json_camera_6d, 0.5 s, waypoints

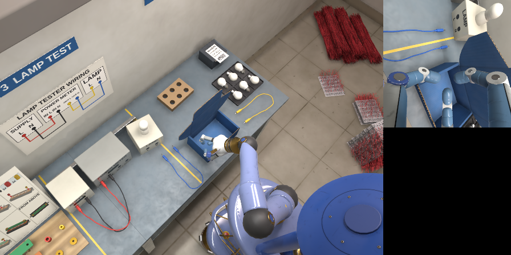R 60 81 1381, -63 5 78, 8 -99 13, 26, tips 0 -21 133, 18 11 133, -19 11 133. Base. Camera 1437, 7 -44 -90
{"arm": {"position": [0.060, 0.081, 1.381], "rotation": [-0.774, -0.143, -0.617, 0.082, -0.989, 0.125], "gripper": 0.026, "thumb": [0.000, -0.021, 0.133], "index": [0.018, 0.011, 0.133], "middle": [-0.019, 0.011, 0.133]}, "base": [0.000, 0.000, 0.000]}

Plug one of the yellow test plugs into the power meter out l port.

{"arm": {"position": [0.211, -0.025, 1.444], "rotation": [-0.602, 0.259, -0.755, -0.450, -0.892, 0.053], "gripper": 0.027, "thumb": [0.000, -0.021, 0.133], "index": [0.019, 0.010, 0.132], "middle": [-0.019, 0.011, 0.133]}, "base": [0.000, 0.000, 0.000]}
